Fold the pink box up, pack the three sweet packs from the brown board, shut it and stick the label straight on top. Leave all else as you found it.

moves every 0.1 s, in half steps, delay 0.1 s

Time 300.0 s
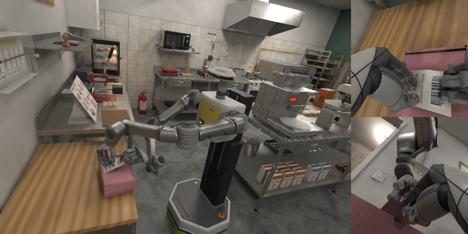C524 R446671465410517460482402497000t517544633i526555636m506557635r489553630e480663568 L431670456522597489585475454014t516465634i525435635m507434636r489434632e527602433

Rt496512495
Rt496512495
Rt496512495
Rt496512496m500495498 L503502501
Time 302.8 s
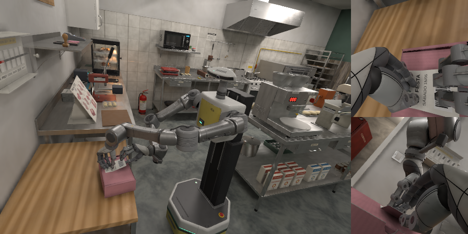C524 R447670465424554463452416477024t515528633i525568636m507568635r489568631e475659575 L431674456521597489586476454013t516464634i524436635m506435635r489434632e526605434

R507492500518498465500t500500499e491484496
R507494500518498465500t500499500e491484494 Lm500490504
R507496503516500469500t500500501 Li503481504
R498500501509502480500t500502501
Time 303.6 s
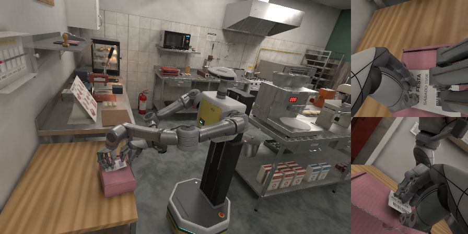C524 R449670466447581474428441464021t515531634i525568636m507568635r489569631e473655574 L431674456520597489586477454014t516464634i525435636m507433636r489434632e526605434

hold
hold
hold
R499502498
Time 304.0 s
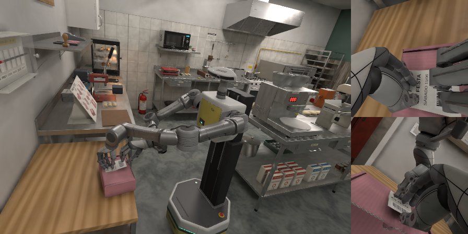C524 R449670466447581474428441464020t516533634i525568636m507568635r489569631e473655573 L431674456520597489586477454014t516465634i525434635m506434635r489434632e526605434

hold
hold
R523492537 Li502481504
R543482572e492508552 L508520502
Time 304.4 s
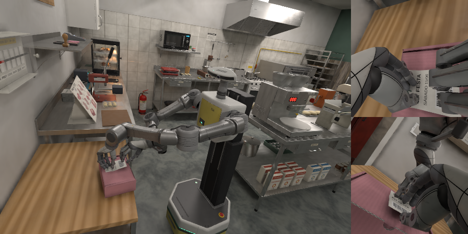C524 R450670466447581474428441464020t516533634i525568636m507569635r489569631e473655573 L431674456520597489586477454014t516465634i525434635m506434635r489434632e526605434

R529472591e485498571 L524518511e508500490
R499468593502500499500e482490580 L541518519i503482503e518494477
R478462597e481480590 L552520526i503484502m501496502e525494468
R469460597e481472597 L560522531i503488502e526498470
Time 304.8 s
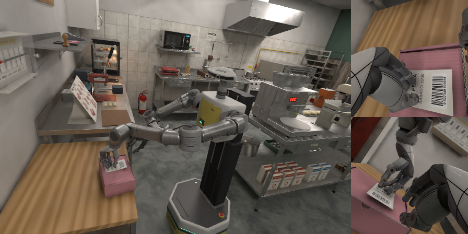C524 R454664485448581473428441464020t516532634i525568636m507568635r489569631e470656587 L435673457519597489586478455020t516465634i524428637m506429638r489434632e529603430

R466458600502502499500e485466599 L562524532i503492501m500501500e525500472
R463458599e491464602 L559526529i503495501m500503498e519502478
R465460598501500497500e498458605 L538526538i503498500m500505497
R467462590e503456602 L520524539i503499500m500504498
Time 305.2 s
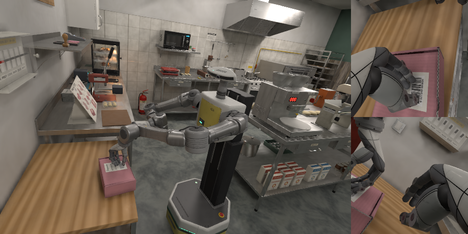C524 R446656506448581474427442464020t516532634i525568636m507568635r489569631e467649609 L445674464519598489586478455021t516465634i525426637m507430637r489434632e535600423

R480476558 L517522513i503499501m500503499
L525516472i503495502
L531516445500502496500
R503500493 L527520434i500499500
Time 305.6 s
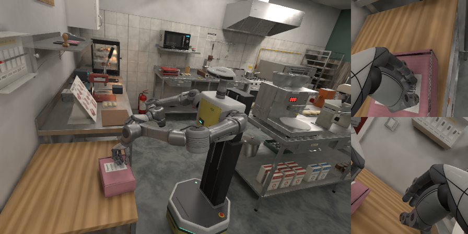C524 R443652517449582473427442464020t516532634i525568636m507568635r489569631e468643624 L447674465520597489586478454018t516465634i528428637m507434636r489434632e536600422

L489520438i499502500
L451518453i499502500
L446516494i499499501
L460512530i500494501e454510548
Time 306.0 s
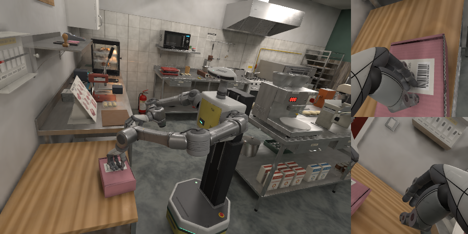C524 R443652516449582474427442464020t516532634i525568636m507568635r489569631e468643623 L442675454521597490585477453011t516465634i526439634m507436634r489434631e536602422

L471508549i501489503m500496502e458504545
L470508547i501487503m500494502e462508545
L452506518i501486504m500494503
L440506483i501485504m500493503
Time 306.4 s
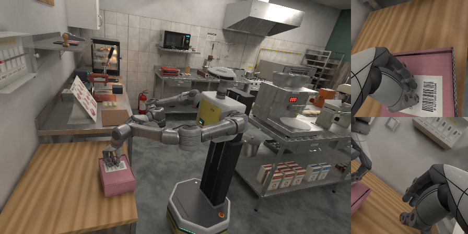C524 R443652516449582474427442464020t516532634i525568636m507568635r489569631e468643623 L435675462521597489585476454009t516465634i524440634m506438634r489434631e529603431

L466508457i502486504m500493503
L503510448i502486503
L525512442i502486503
L529516441
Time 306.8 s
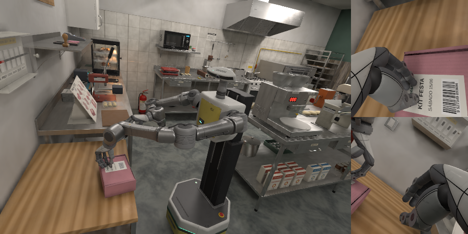C524 R443652517449582474427442464020t516532634i525568636m507568635r489569631e468643623 L429674455521597489585476453016t516464634i526432636m506432636r489434631e524605437

L522518460i500493501m500501500
Li499497501m500503499
Li498500501m500503499
Li498502500m500502499
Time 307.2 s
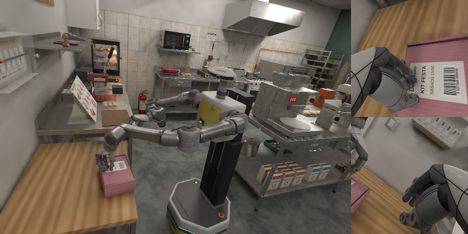C524 R443652517449582474427442464020t516532634i525568636m507568635r489569631e468643623 L431673450520597490585478453018t516465634i526427637m506433636r489434631e528605432

Li498503500
Li499503500
R502498496 Li499502500
R504496495
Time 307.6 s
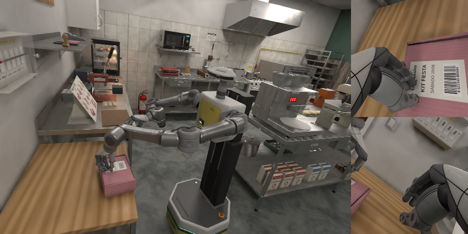C524 R443652516449582474427443464020t516532634i525568636m507568635r489569631e468643623 L431674449520597490586477453015t516465634i525433636m506434635r489434631e528605432

Li500499500
hold
hold
hold
L517486489e503484493
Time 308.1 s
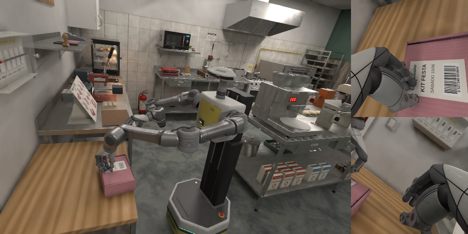C524 R443652516449582474427443464020t516532634i525568636m507568635r489569631e468643622 L431674449520597489585477454014t516465634i524435635m506434635r489434631e528605432

L529456482i501498501
R503498498 L546430471i501500501
L565422461i500501500
L576420455i500502499
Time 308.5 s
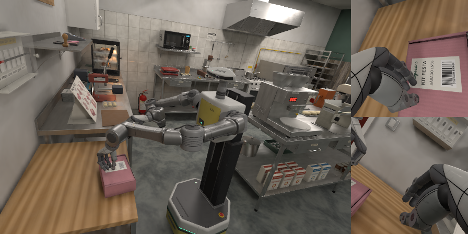C524 R443652515449582474427443464020t516532634i525568636m507568635r489569631e468643622 L436667445521597488585476454015t516465634i525433636m506434635r489434631e533599426

L577420454e567448449
L575424453
L569428456
L545454474
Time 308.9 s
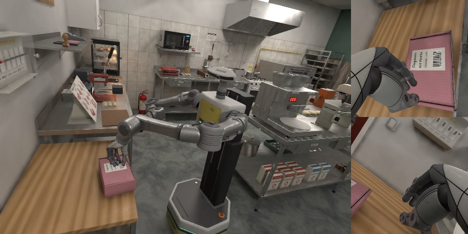C524 R443652515449582474427443464020t516532634i525568636m507568635r489569631e468643623 L452651436520597488585476454014t516465634i525435635m506434635r489434631e548588413

L518482491
hold
hold
R506494506t500498500i500502500m499502500r500502500 L515494502t500502500i500498500m500499500r500498500
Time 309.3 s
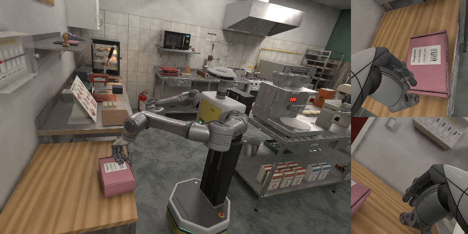C524 R443652515449582474427443464020t516532634i525568636m507568635r489569631e468643623 L457645432521597488585476454014t516465634i525435635m506434635r489434631e554585410

R509490511 L531490500
R509488511t499495500i500505500m500505500r500505500 L537490498t499505500i500495500m500495500r500495500
R507490512t500499500i500502500m500502500r500502500 L535492499t500501500i500499500m500498500r500499500
R506490513t499496500i500504500m500504500r500504500 L532492499t499503500i500496500m500496500r500496500
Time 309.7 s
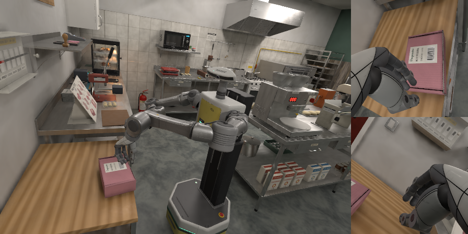C524 R444650517449582474427442464025t515530634i525571636m506571635r489571631e468643624 L462644432521597488585476454019t516467634i525432635m506432635r489431631e558584408

R506490513t500499500i500501500m500501500r500501500 L531492500t500501500i500499500m500499500r500499500
R507488512t499496500i500504500m500504500r500505500 L532490499t499505500i500495500m500496500r500496500
R507488512t500499500i500501500m500501500r500501500 L534490498t500501500i500499500m500499500r500499500
R507488512t499496500i500504500m500504500r500504500 L534490498t499504500i500496500m500496500r500496500
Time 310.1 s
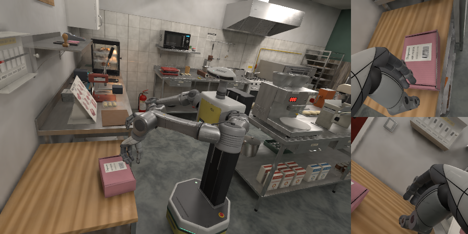C524 R445648520449582474427443464033t515526634i525575636m506575635r489576631e468641626 L469642432521597488585476454027t515471635i525428635m506428635r489427632e566582405

R507490512t500499500i500501500m500501500r500501500 L532492499t500501500i500499500m500499500r500499500
R505490511t499496500i500504500m500504500r500504500 L532492501t499504500i500496500m500496500r500496500e522490493
R505490511t499493500i500507500m500506500r500506500 L531492500t499507500i500494500m500494500r500494500
R505492508t498490500i500510500m500510500r500509500 L522492501t498509499i500491500m500490500r500490500
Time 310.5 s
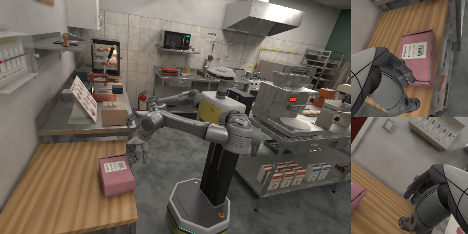C524 R446646522449582474427442464037t514524634i525577636m506578635r489578631e469640628 L475640431521597488585476454031t515473634i525426635m506425635r489425632e570581403

Rt498489500i500510500m500511500r500510500 Lt498511499i500489500m500489500r500489500
Rt498490500i500510500m500510500r500511500 L501498502t498511500i500489500m500489500r500489500
Rr500507500
hold
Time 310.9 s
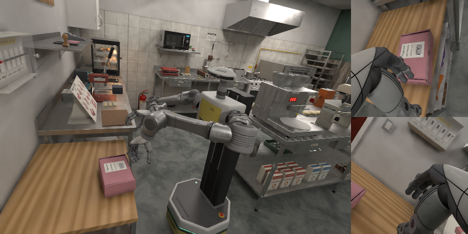C524 R446645523449582474427443464062t512512634i525590636m506590635r489591632e469640628 L477640431521597489585476454057t513485634i525413635m507412635r489412632e572580402

hold
R504498502
R503498505
hold
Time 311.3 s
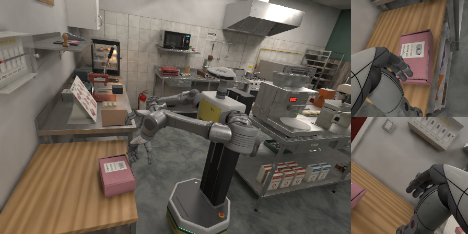C524 R446645523449582474427443464069t512509634i525593636m506593635r489594631e469640628 L477640431522597489585476454064t512490634i525409635m507409635r488408632e572580402

R502498503
hold
hold
hold
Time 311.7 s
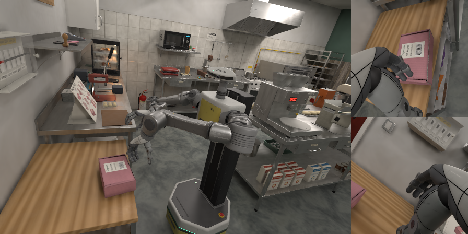C524 R446645523449582474427443464069t512509634i525593636m506593635r489594631e469640629 L477640431522597489585476454064t512490634i525409635m507409635r488408632e572580402

hold
hold
hold
hold
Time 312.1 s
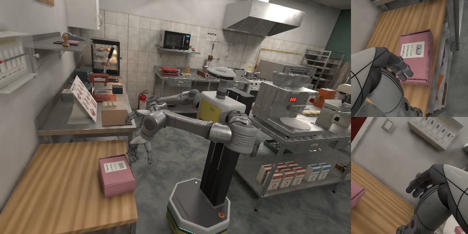C524 R446645523449582474427443464069t512509634i525593636m506593635r489594631e469640629 L477640431522597489585476454064t512490634i525409635m507409635r488408632e572580402

hold
hold
hold
hold
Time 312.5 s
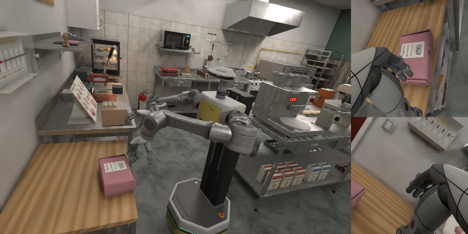C524 R446645523449582474427443464069t512509634i525593636m506593635r489594631e469640629 L477640431522597489585476454064t512490634i525409635m507409635r488408632e572580402

done
